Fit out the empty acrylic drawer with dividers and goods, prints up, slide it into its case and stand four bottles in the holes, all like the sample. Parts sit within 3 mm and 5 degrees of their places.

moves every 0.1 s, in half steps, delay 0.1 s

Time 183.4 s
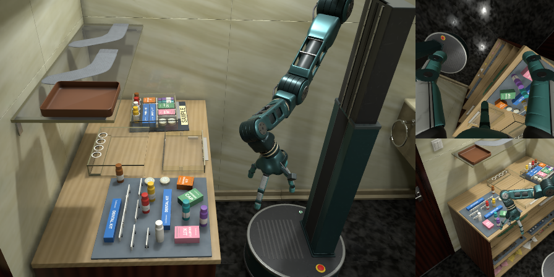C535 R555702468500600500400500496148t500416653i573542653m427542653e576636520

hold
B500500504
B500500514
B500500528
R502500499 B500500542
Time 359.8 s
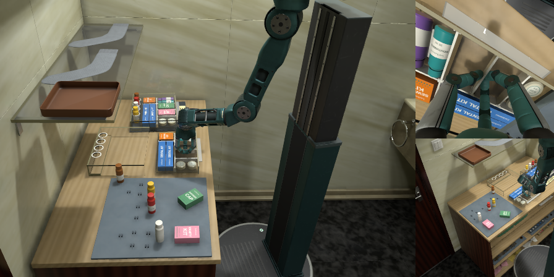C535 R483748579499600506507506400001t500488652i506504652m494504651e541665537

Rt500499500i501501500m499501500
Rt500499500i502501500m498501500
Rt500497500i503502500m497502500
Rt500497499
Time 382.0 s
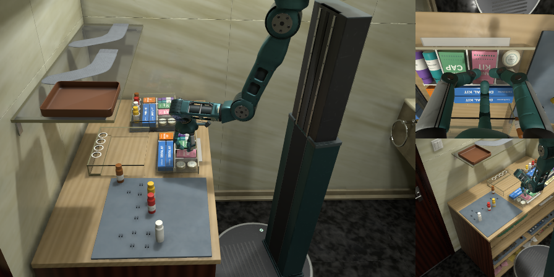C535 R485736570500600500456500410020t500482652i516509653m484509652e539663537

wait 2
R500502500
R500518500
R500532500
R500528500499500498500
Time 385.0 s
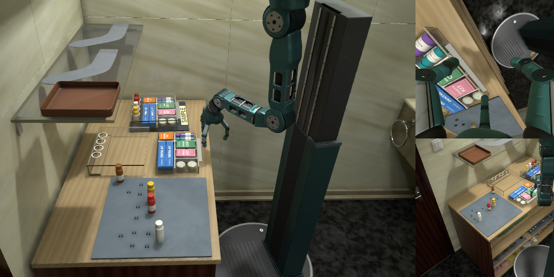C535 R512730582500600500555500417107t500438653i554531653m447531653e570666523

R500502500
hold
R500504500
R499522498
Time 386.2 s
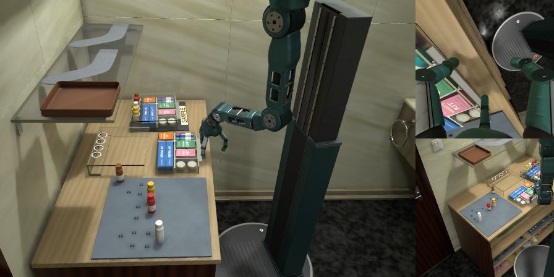C535 R510745581501600500556500417107t500438653i554531653m447531653e567666525

R456500495
R452500497500502500500
R457500496
R465500499m499501500
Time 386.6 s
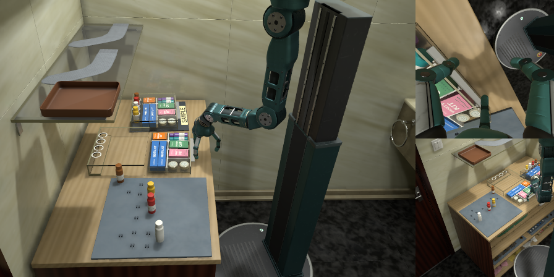C535 R502746581501600500555500416107t500438653i554531653m447531653e563666529

R475500500
R491500500
R504500500t500499500
hold
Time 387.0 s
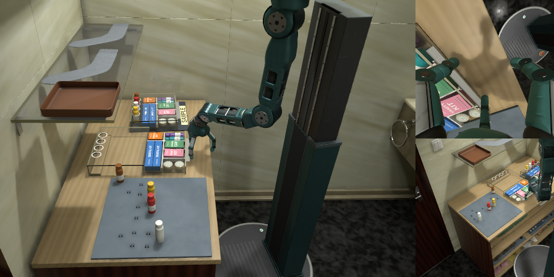C535 R498746580501600500555500416108t500438653i554531653m446531653e559666531

hold
hold
R490498499
R478498498
R467498498498500501500
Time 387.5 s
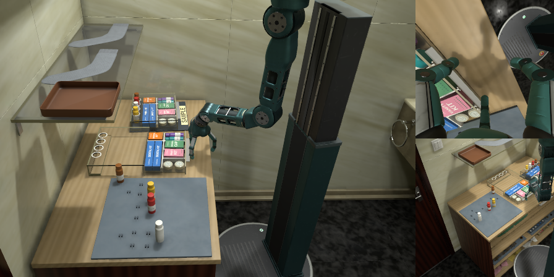C535 R498746580501600500555500416108t500438653i554531653m446531653e560666531

R456500499
R443500497
R435500497
R425500496
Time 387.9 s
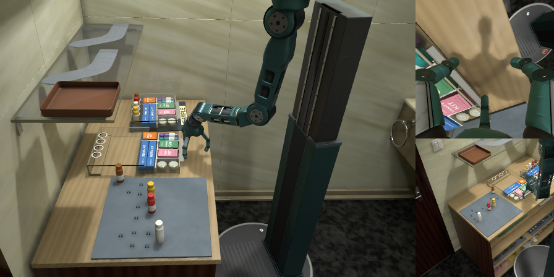C535 R489745580500600499554499416108t500438653i554531653m446531653e553666535

R420500496
R416500496
R417498495
R425498496t500500499m500500499
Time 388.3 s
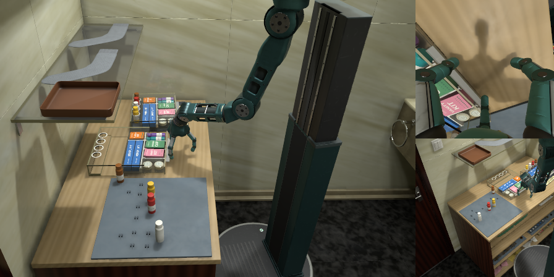C535 R473746579500600499554499416108t500438653i554531653m446531653e539663540

R435500497
R446500498
R455498497t500499500
R465500499m500500501
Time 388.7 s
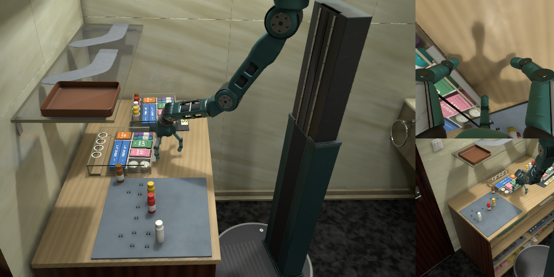C535 R459745578500600499554499416107t500438652i554531653m446531652e523656544

R474500498
R490500499
R504496500m499500500
R510480501
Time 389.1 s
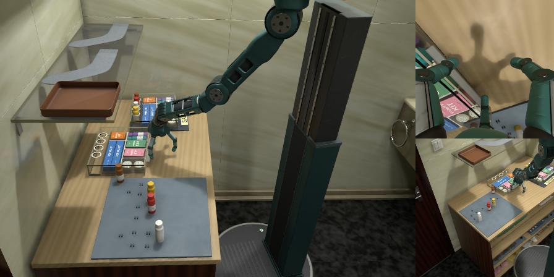C535 R454745578500600499554499416108t500438652i554531653m446531653e516652545

R510462501
R504450500
R502448499
R500466500
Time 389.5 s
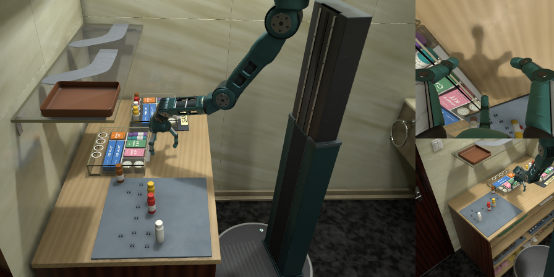C535 R455739578500600500554500416108t500437652i554531653m446531653e523656543

R500488500
hold
R500500500
R500496500501498502500t500503501i498499500m502499500
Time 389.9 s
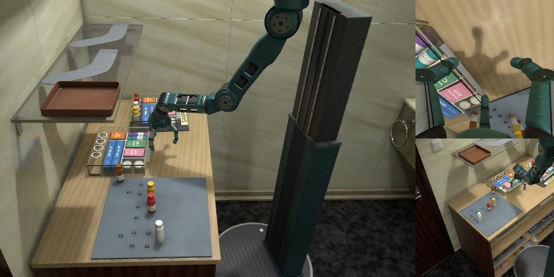C535 R455734578500600499555499416108t500437652i554531653m446531653e524657543

R499482498502496503500t500509501i493496500m507496500
R495466491504492507500t500512500i490494500m510494500
R478442469506482515500i490494500m510494500
R458430441509472525500t500505500i490494500m510494500
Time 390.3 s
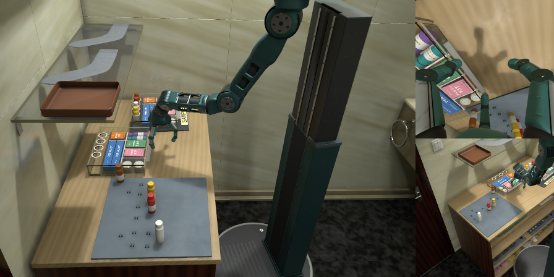C535 R455731577497600501557502418094t500446653i548528653m452528653e527659542

R438440418513464532500t500503500i490494500m510494500
R427464401519458535500t500507500i490494500m510494500
R421484395522456536500t500512500i489494500m511494500
R419494396525456537500t500512500i489494500m511494500
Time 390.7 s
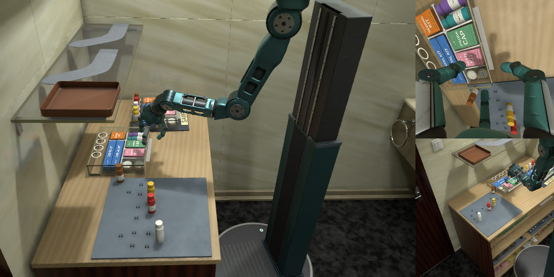C535 R443719562476597508573523435071t500452653i536521653m464521653e534662535

R426502404525462532500t500512500i495497500m506497500
R435506412523468529500t500511500i495497500m505497500
R444510424519474522500t500505500
R452512435516480516500t500502499i496498499m504498499
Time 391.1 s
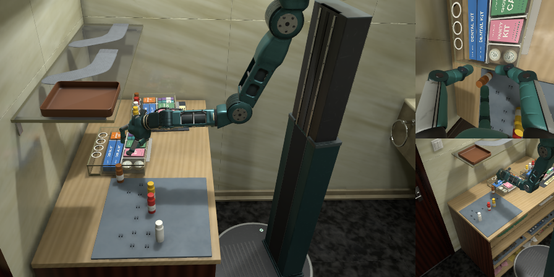C535 R427718542452586514578550463046t500468653i527516653m473516653e532662529

R462514452512486514500t500509497i487493495m513493495
R471516464509490511500t500502500i499500500m501500500
R481514478506494506500i503502501
R489512488504496503500
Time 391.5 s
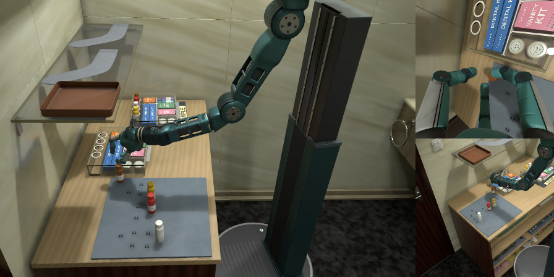C535 R418721531442580516576560477029t500475651i518511650m481511650e525658525

R497508495501498502500
hold
hold
hold
